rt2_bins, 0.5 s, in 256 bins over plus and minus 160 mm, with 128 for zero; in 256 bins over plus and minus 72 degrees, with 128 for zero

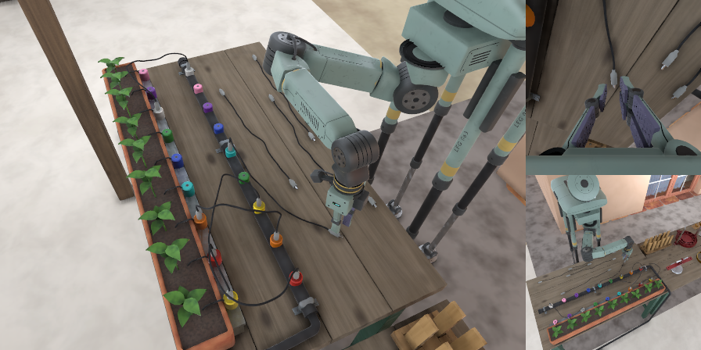R 564 215 64, -2 4 -100, -87 -49 0, 21. Base. Camera 932 579 841, -26 -57 -78, -91 41 0

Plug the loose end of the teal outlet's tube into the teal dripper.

0 133 119 112 128 128 132 210 128 128 128
